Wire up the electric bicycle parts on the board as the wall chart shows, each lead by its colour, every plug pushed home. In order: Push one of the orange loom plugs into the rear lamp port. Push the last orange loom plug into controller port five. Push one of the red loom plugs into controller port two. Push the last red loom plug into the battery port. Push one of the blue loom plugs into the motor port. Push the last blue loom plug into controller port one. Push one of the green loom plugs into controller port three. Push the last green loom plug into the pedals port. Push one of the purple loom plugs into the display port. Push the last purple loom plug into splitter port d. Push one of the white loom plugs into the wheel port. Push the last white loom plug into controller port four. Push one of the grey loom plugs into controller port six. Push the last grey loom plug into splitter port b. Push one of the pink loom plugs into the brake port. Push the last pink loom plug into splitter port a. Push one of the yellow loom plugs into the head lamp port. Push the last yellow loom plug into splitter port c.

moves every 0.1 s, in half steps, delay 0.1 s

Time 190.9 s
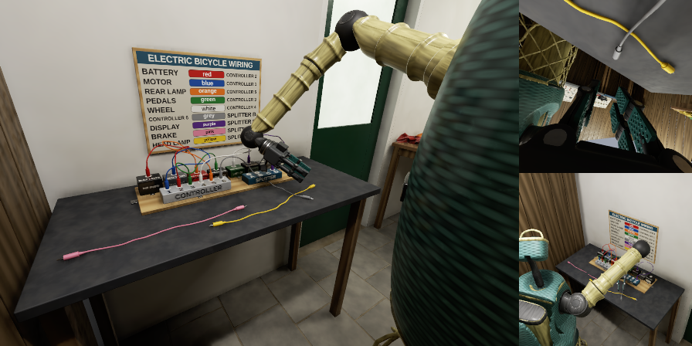C522 R543578444583542464541498591029e574463467

R506544501493496493500e471542503
R502530498e482526501
R500514498e494512501
hold
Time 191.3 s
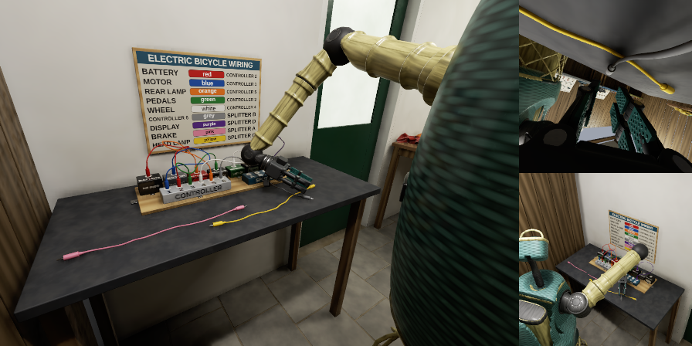C522 R545588444587534464538501593029e567472468

hold
hold
hold
R497510495502500498489
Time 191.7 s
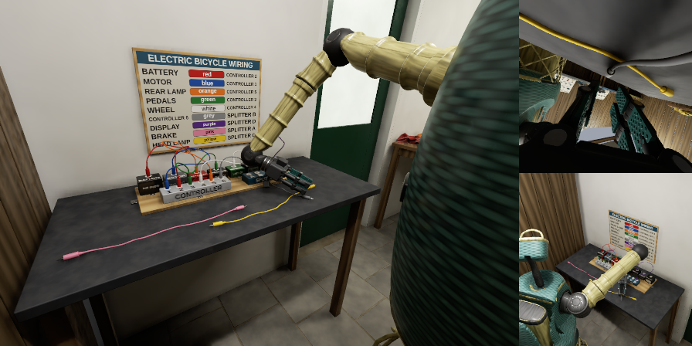C522 R545589444587534464538501593029e567473468

R493518493
R493522495
R496518499500502500500
R500514500
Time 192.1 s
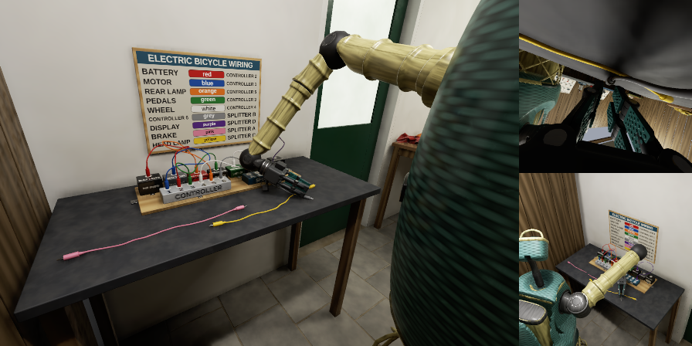C522 R544592443587534465538500593018e564475468

R502510498
R500506498
hold
hold
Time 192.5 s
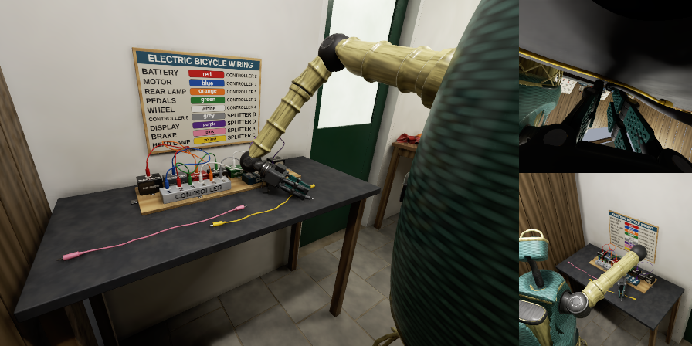C522 R544594443587534464538500592018e564477468

R500500500500500500481
hold
hold
hold
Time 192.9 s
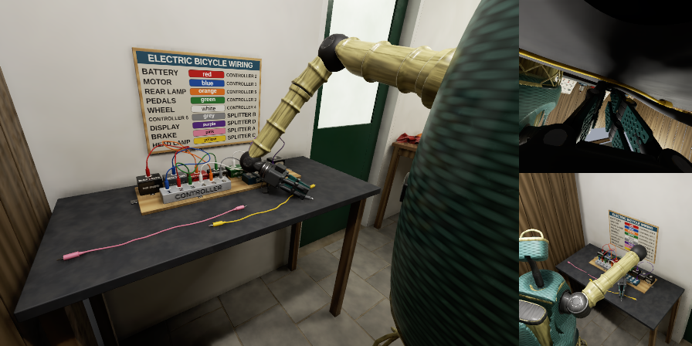C522 R544595443587534464538500592011e563477468

hold
hold
R500484498
R498468500502500502500e518476501
R493450503508502510500e534456502
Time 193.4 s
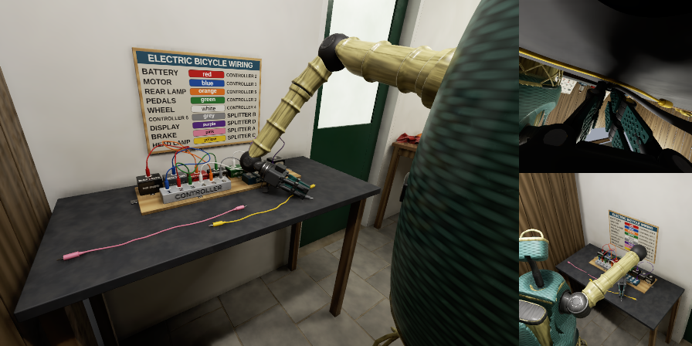C522 R544593443587534464538500592011e564476468

R489440506514506515500e547438500
R480442509519510522500
R474456512520512524500
R469468513522512526500
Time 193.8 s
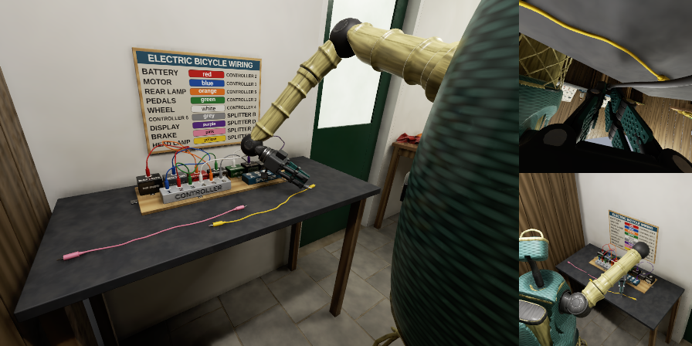C522 R542582445581546465542495591011e573464467

R465476514522512526500
R465480516522510526500e541462495
R465486516523510529500e543468498
R467490514523512529500
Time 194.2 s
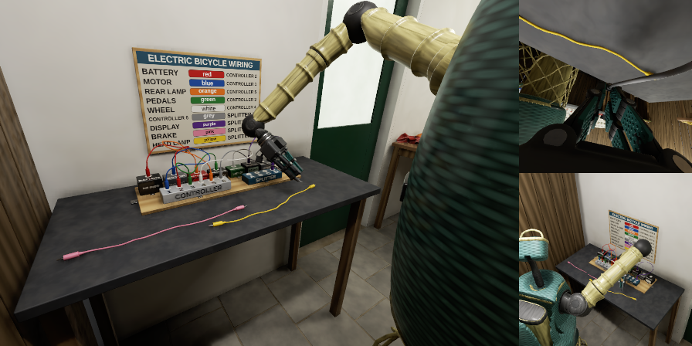C522 R534576448566568468552490585011e584452466

R467492512524512527500
R467494512522510526500
R465494512521510528500e534474494
R469496515523512529500e536476494
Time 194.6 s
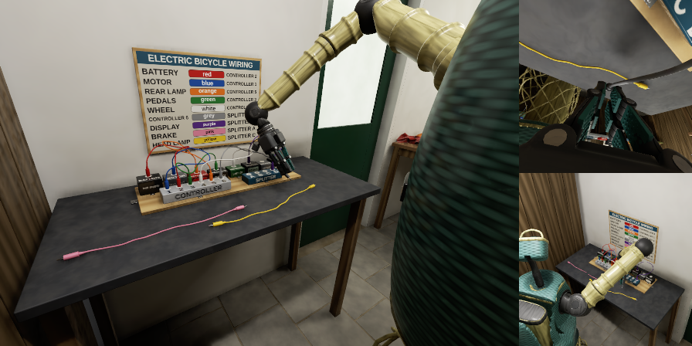C522 R527575451550583476560487579011e588447465

R471496515523512529500e530474491
R471498515524510527500e524474490
R469500515524510527500
R471500517523512529500
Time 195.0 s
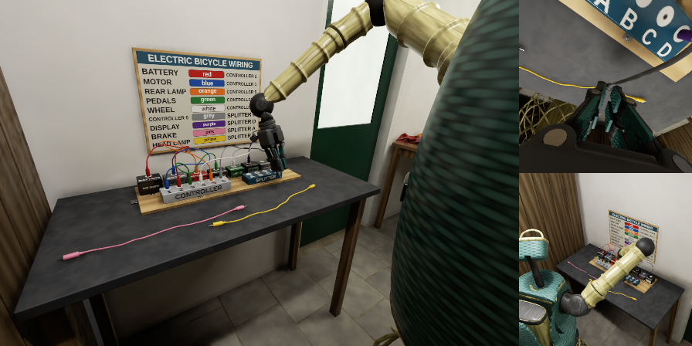C522 R521575454531594488568487572011e594442463

R474500520523512529500
R476502522524510527500e511474486
R476504522524510527500e503474482
R479504527523512529500
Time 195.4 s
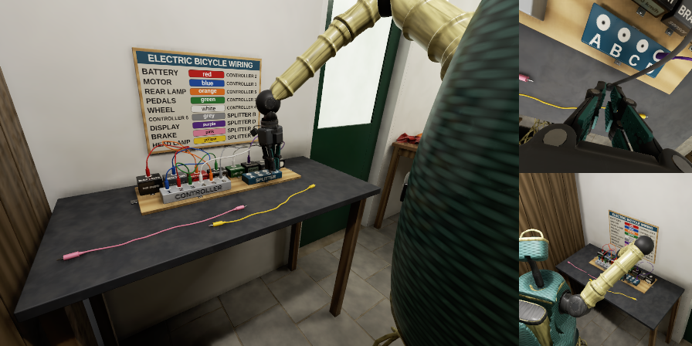C522 R515576459511599503576490564011e597436460

R483504527523512529500
R485504530524510527500e478466474
R482506531522510524500
R477506537517508519500
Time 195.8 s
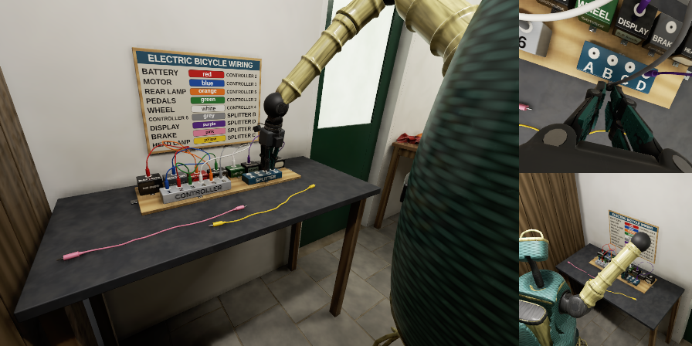C522 R511577466489597522583497555011e593428454

R474504542510504514500
R479502537505502507500
R487502526
hold
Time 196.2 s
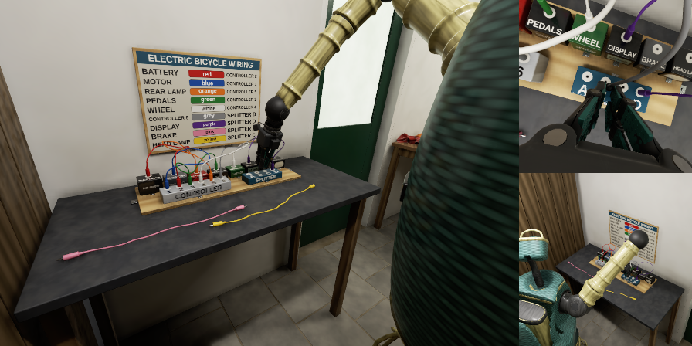C522 R506578473482594528585501553011e591429454

R498498502
R500498500502500500500
hold
hold
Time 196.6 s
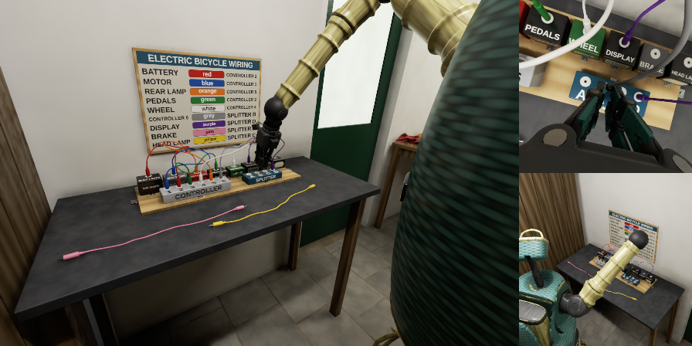C522 R505578475482594529585500552011e591429454

hold
hold
R498500498
R496504497
R496506497
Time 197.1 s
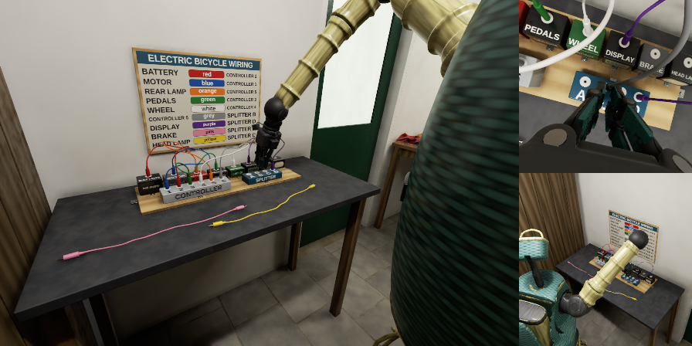C522 R505578475482594529585500552011e590429454

R497506495
R497506495
R496506497
R496506497
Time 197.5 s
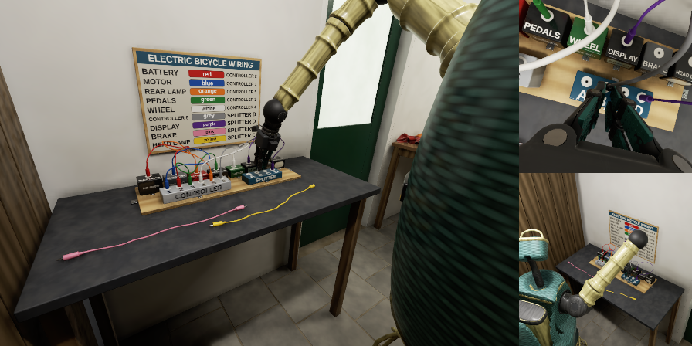C522 R505580474482594529585500552011e589430454

R498508498
R500510498
R500512500
R500512500
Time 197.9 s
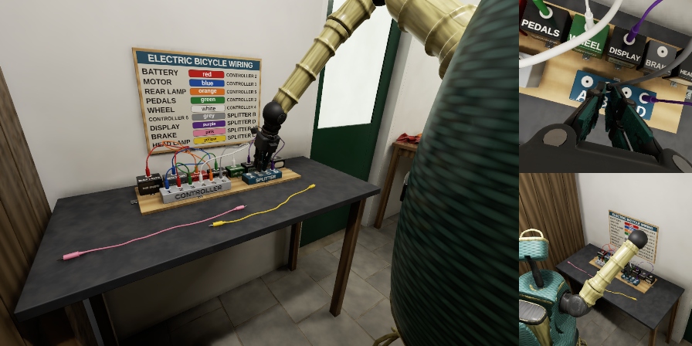C522 R504582474482594529585500552011e587431455

R500512500
R500514500
R500516500
R500516500
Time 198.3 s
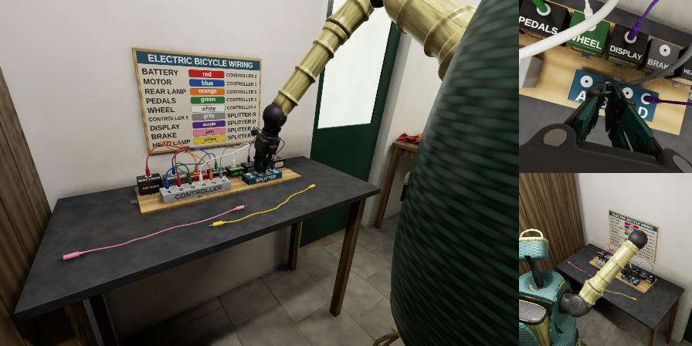C522 R504583474482594529585500552011e586432455

R500520500
R500524500
R500524500
R500500500498500500500
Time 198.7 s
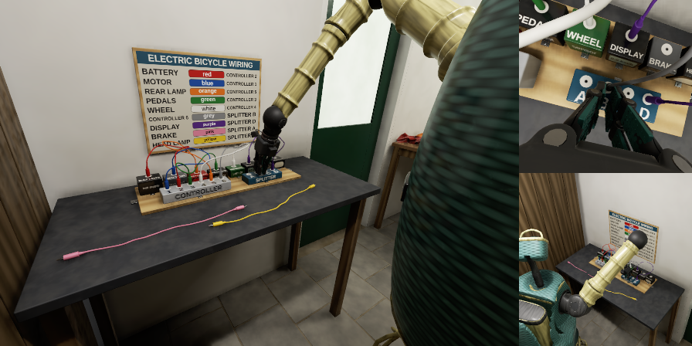C522 R504585474481593531585500552011e585433456

hold
R500500500498500498500
hold
hold
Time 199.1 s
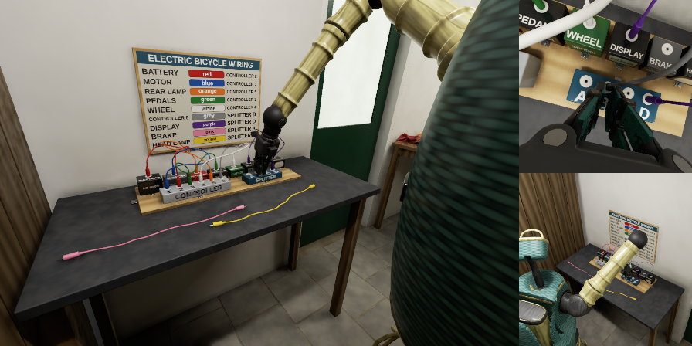C522 R504585474482594530585500552011e585433455

hold
R500498500
R500496500
hold
hold
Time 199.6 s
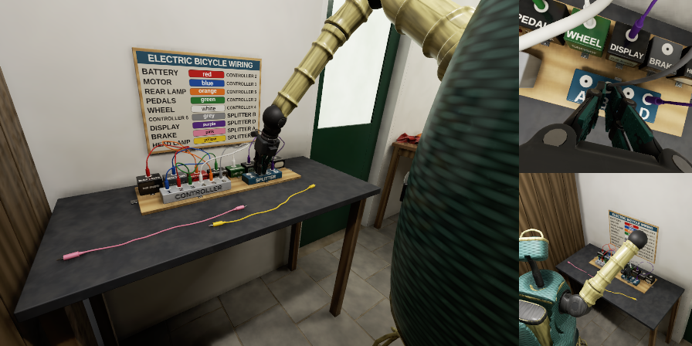C522 R504585474482594529585500553011e585433455

R500496500500500500510
hold
R500498498
hold
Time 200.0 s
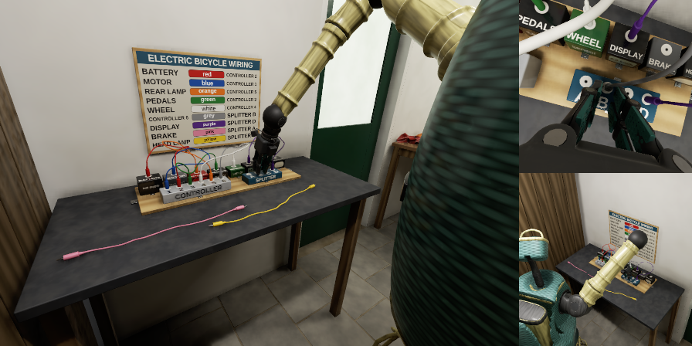C522 R504584474482594529585500553021e586433455

R501492496
R503478492
R509456485500498498500
R512430478499496494500e533454473
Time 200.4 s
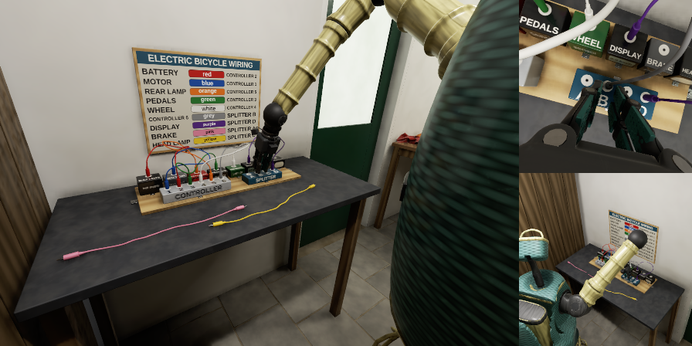C522 R505581473482594529585500553021e586431454

R514422476499492486500e539454474
R514430480496484477500e533470484
R515442482493478470500e526484490
R516450480491478468500e519490495
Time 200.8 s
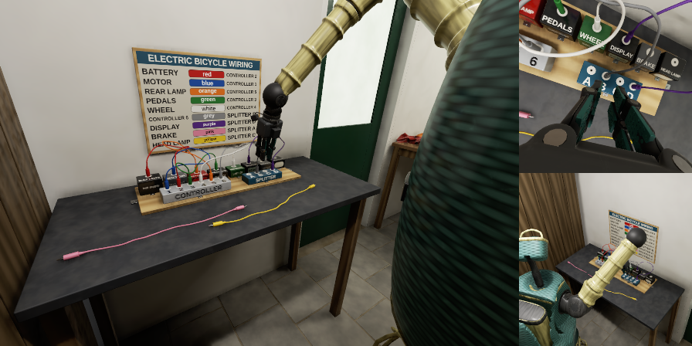C522 R508566469491596526580491560021e594422449

R517454475493478468500e509492495
R520462469493478468500
R521474463493478468500
R518488458493478468500
